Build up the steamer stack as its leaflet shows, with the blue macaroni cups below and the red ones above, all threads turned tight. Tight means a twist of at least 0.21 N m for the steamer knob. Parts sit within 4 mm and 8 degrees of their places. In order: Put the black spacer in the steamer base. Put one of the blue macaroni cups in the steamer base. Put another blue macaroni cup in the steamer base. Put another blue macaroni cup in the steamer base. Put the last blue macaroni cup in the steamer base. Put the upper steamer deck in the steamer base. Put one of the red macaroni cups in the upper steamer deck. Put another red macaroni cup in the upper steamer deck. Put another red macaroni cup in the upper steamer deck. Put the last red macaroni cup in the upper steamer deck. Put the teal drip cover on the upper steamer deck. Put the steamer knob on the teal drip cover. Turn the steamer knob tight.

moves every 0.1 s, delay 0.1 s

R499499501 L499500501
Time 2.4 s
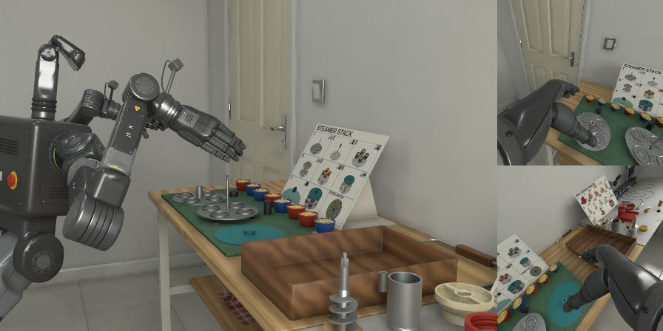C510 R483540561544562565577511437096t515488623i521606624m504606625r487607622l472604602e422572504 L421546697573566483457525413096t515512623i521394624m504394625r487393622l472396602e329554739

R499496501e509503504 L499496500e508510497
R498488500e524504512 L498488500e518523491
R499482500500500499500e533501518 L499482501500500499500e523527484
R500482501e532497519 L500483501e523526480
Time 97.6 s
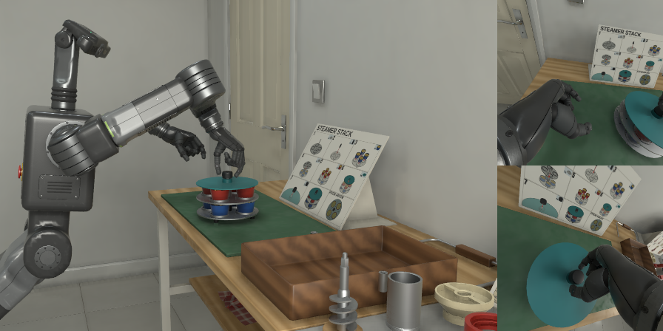C510 R483573647486599499599514502024t516520625i515573625m507543574r490541565l478539559e470506570 L453570700545572447424500436033t515486624i515420625m507457574r490460566l478461559e342560736

R498499500500443500500
R498499499500445500500
R498500499501448501500e509522476
R499500499501449501500
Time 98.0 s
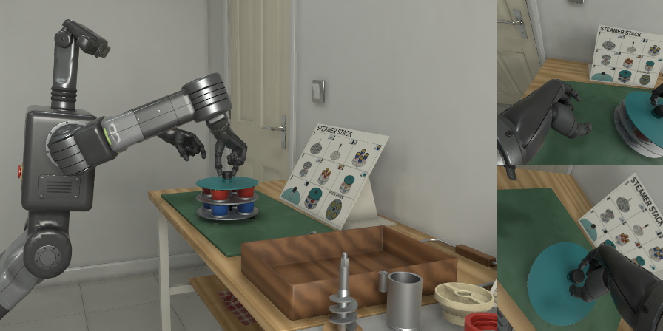C510 R483573647492599488564514575024t516520625i515573625m507543574r490541566l478539560e475513556 L453570700545572447424500436033t515486624i515420625m507457574r490460566l478461559e341560736

R499499499500450501500
R499499499500450501500
R498499498501450501500
R498499498501450500500
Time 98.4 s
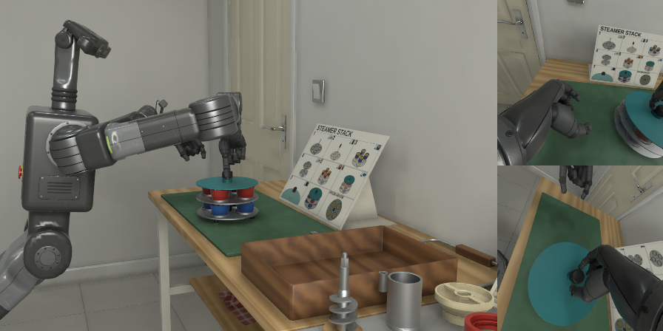C510 R483573647501599485495515599024t516520625i515573625m507543574r490541566l478539560e479524552 L453570700545572447424500435033t515486624i515420625m507457574r490460566l478461559e341560736

R499499498500447500500
R498500497500444500500
R498500497500442500500e496507538
R499499497500441500500
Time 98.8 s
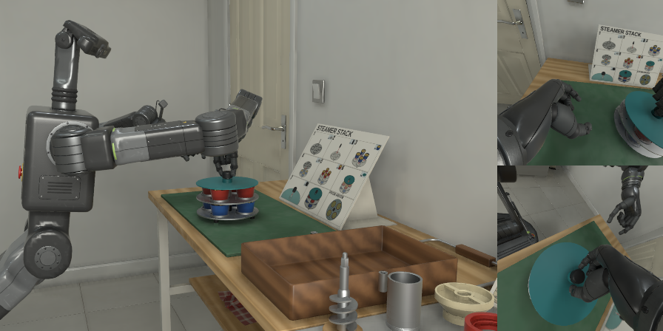C510 R482574646511599491425514565024t516520625i515573625m507543574r490541566l478539560e480534562 L453570700545572447424500435033t515486624i515420625m507457574r490460566l478461559e341560736

R499499497500440499500
R500500497500440499500e487489542
R501499497499440499500e483474538
R501498497499440499500e481469534
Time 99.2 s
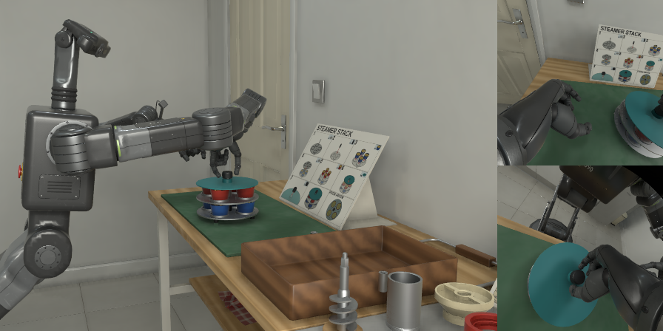C510 R483574646513599504403514482024t516520625i515573625m507543574r490541566l478539560e476533579 L453570700545572447424500435033t515486624i515420625m507457574r490460566l478461559e341560736

R501498498499440499500e481473526
R501498498499443499500t499504500i500498501e483474520
R501499497499451499500t499505500i500496501
R501499497500464499500t500505500i501495500
